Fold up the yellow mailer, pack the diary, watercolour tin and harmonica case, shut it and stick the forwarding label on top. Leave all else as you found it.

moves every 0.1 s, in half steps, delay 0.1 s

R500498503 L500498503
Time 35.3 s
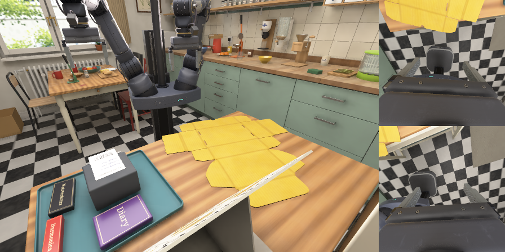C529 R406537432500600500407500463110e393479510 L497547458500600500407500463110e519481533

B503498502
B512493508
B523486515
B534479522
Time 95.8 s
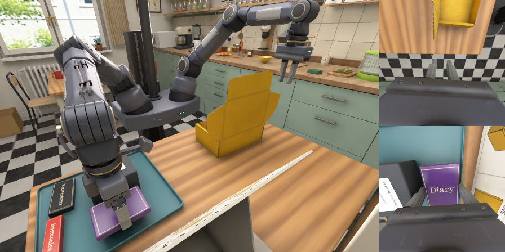C529 R457596318501600500556500417084e422522386 L593555422494600496450500587024e555498491

R508394522500508500500
R525430552500534500500
R542468584500562500500
R549492603502572501500
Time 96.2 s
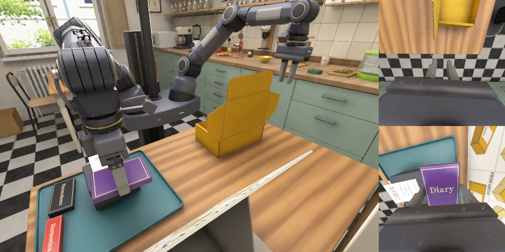C529 R462577326501600500540500408084e422511392 L593555422494600496450500587024e555498491

R551498608502574501500
R554500610500574500500
R552500609500574500500
R554500610500576500500
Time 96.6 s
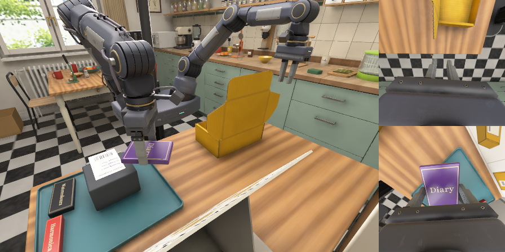C529 R473577349500600499486499401084e423497404 L593555422494600496450500587024e555498491

R552500609502576501500
R554500610503576500500
R557500610501576498500
R565500601500568500500
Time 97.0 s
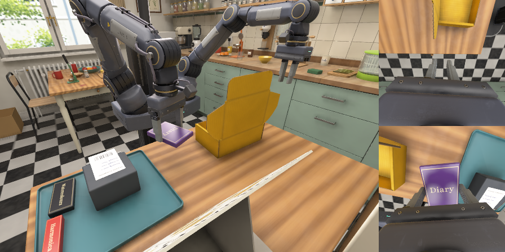C529 R486578372500600500434500424084e427489414 L593555422494600496450500587024e555498491

R575500591500554500500e544496519
R598500579500532500500
R612500565501512498500
R620500559
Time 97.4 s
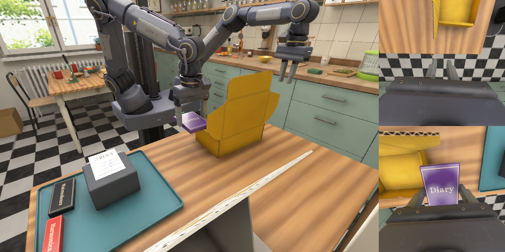C529 R505578391499600500414499450084e437488419 L593555422494600496450500587024e555498491

R621500554
R621500554
R620502556
R605506549
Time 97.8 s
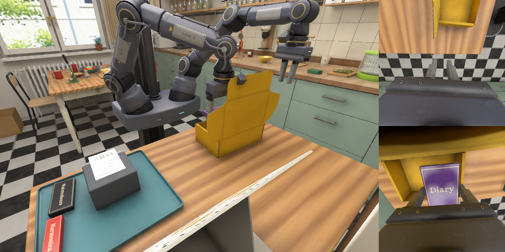C529 R532579402499600500413500450084e457495421 L594555422494600496450500587024e555498491

R587512539
R547518521
R516524508
R502516501
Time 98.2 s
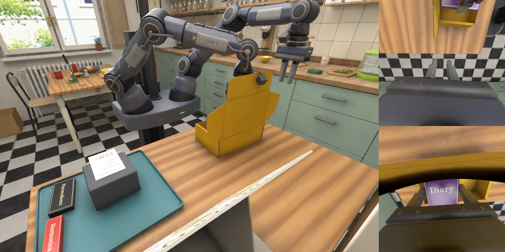C529 R548582409500600500413500450084e473505426 L594555423493600496450500587024e555498491

R498506499500500500500
hold
R497498500
hold
hold
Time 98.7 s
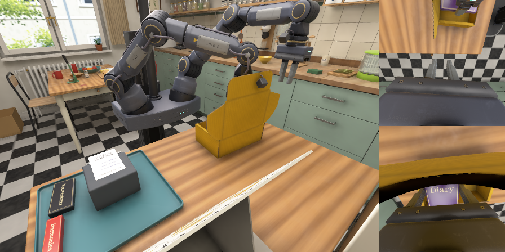C529 R549584409500600500413500450084e474506426 L594555423493600496450500587024e555498491

hold
hold
R493498499
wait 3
R497512500
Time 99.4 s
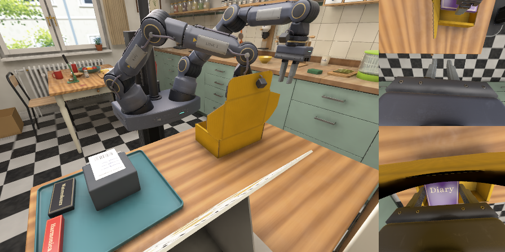C529 R548584409500600500413500450084e474505425 L594555423493600496450500587024e555498491

R497530500
R497554500
R499574502
R499572502498500499500
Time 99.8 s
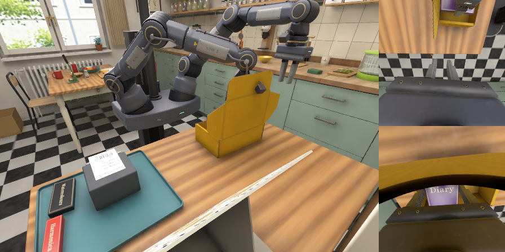C529 R548591409499600500413500450084e475508425 L594555423493600496450500587024e555498491

R497558500
R494540501
R496528502500500500510
R497514500
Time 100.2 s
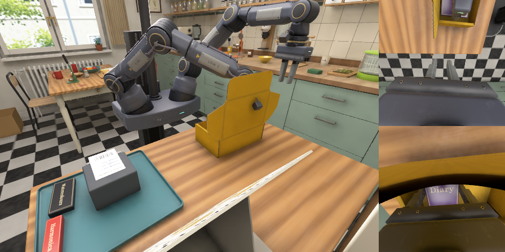C529 R548604409500600500413500450084e478512423 L594555423493600496450500587024e555498491

hold
hold
hold
hold
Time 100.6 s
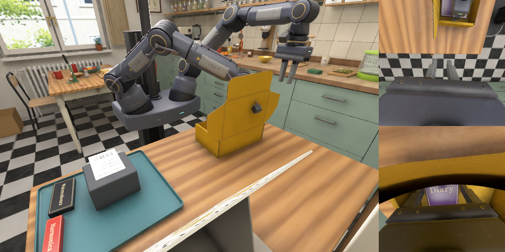C529 R548606409500600500413500450094e479513423 L594555423494600496450500587024e555498491

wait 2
R499484502
R497464503
R497432503501502498500
R493408502
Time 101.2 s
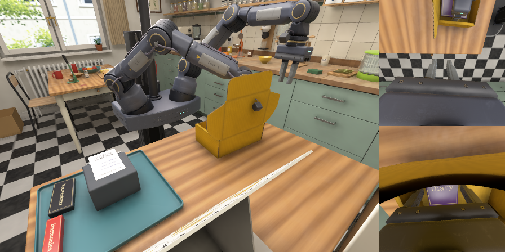C529 R548603409500600500413499450094e478512424 L594555422493600496450500587024e555498491

R483396499500502500500
R466398490
R431432471500502500500e434452482
R395474454
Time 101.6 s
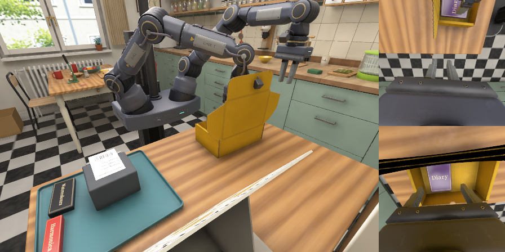C529 R545582408500600500413500451094e471502426 L594555423493600496450500587024e555498491

R381494445500502500500
R377496444
R377498447502502501500
R377498444502502501481
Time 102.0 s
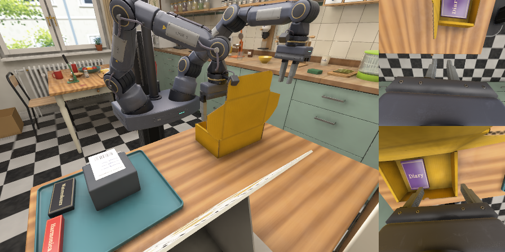C529 R521579398501600500412500452094e451492421 L594555422493600496450500587024e555498491

R380498444500502500500
R380498441
R382498438499502502500
R386498436
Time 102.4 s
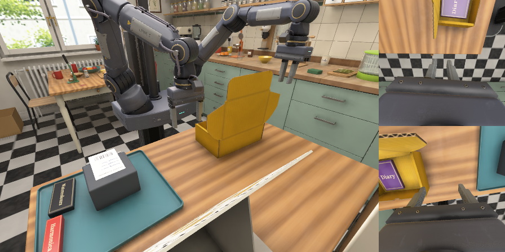C529 R494579385501600500411501454076e432486420 L594555422493600496450500587024e555498491

R388498435500502500500
R388498435
R389500433502502501500
R387498432
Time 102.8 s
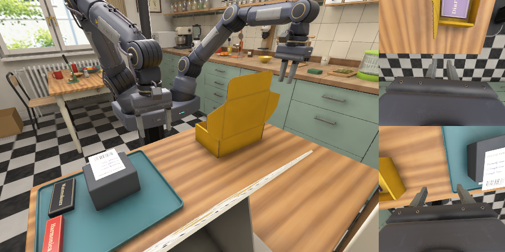C529 R470579371501600500411501455075e419485420 L593555422494600496450500587024e555498491

R387498432499502502500
R387498432
R386500434500502500500
R386500434500504500500
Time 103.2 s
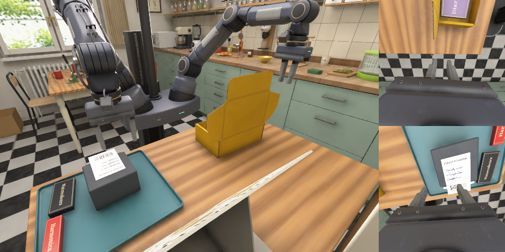C529 R445579357501600500410501456075e411486419 L593555422494600496450500587024e555498491

R389500433
R390500435
R408508444
R434516461499502502500
